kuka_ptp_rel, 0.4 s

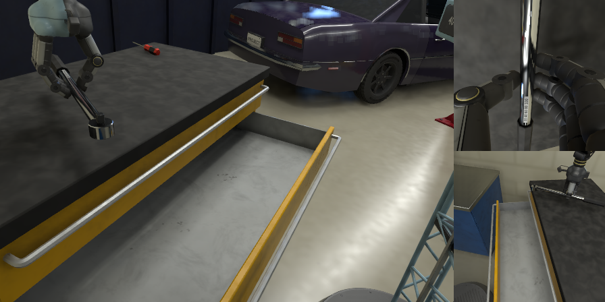R joints -4 71 -2 46 3 62 -36, 977 53 1172, 0 0 -100, 78 62 1, 15, tips 0 -23 175, 30 15 178, 0 15 177, -30 15 178. Torso joints 866. Camera 590 754 1441, 4 -87 -49, -99 -9 8

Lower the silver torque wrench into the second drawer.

PTP_REL {A1 -0.03, A2 -0.28, A3 0.01, A4 0.45, A5 -0.01, A6 -0.17, A7 0.02}
GRIP(0.7)
SET_thumb({thumb_x 0.0, thumb_y -1.2, thumb_z 1.3})
SET_index({index_x 0.0, index_y -1.4, index_z -0.2})
SET_middle({middle_x 0.0, middle_y -1.3, middle_z 0.3})
